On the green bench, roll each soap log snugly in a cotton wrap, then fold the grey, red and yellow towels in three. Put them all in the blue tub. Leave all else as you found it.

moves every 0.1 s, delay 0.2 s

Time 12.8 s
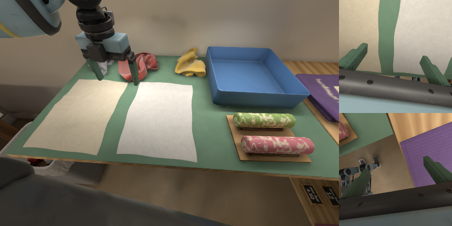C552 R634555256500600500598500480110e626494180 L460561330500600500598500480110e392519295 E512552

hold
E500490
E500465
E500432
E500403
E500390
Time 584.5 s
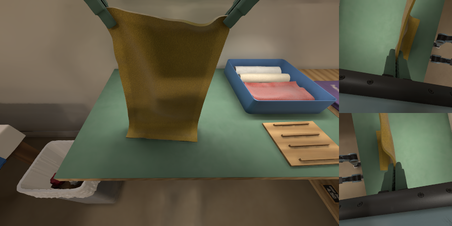C548 R528520328447584515498482598003e605523284 L471519329542589516501518402003e397513280 E500548

R500515516503501500500 L499515516
R500516516504501500500 L500515516503500500500
R500515516504500500500 L500515516504500501500
R500515516504500500500 L500516515504500501500
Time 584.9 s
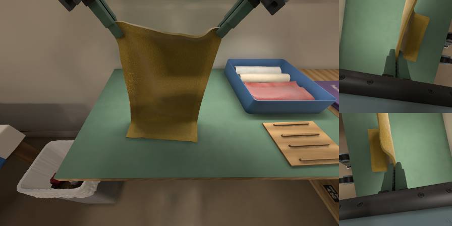C548 R528526336447583519499477597003e605527284 L471525336541589520501522402003e398517282 E500548

R500515517503500500500 L500515516503499500500
R500516517503500500500e500505501 L500515516503499500500
R500516516503500500500 L500516516503500500500e501504502
R501515515503500500500 L500516515503500500500e500506502
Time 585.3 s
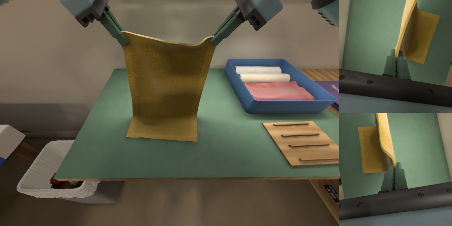C548 R528533343447582522499473596003e604531285 L471532343540588525501527404003e398521284 E500548

R500515516 L499515515503500500500e501508503
R499516516502500500500 L500516515503500500500e502507503
R500517516503500500500 L500516516
R500516516503500500500 L500515515502500500500
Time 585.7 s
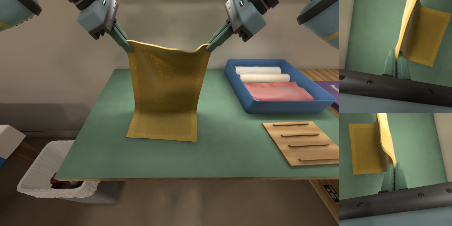C548 R528540350447581525499470595003e603534286 L470539350540587528501530405003e399523285 E500548

R500515516503500500500 L500515515503500500500
R500515516503501500500 L499516515503500500500
R500515515503501500500 L499515515503500500500
R500515515503500500500 L500515514
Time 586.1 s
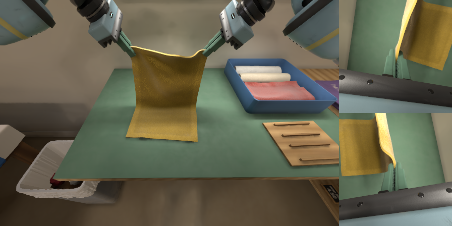C548 R528547357447580528499466594003e601537288 L470545356540586531501534406003e400527286 E500548

R500514514502500500500 L500514513502500500500
R500514513502500500500 L500514513503500500500
R500513512502500500500 L500512512
R500511511502500500500 L500511510502500500500
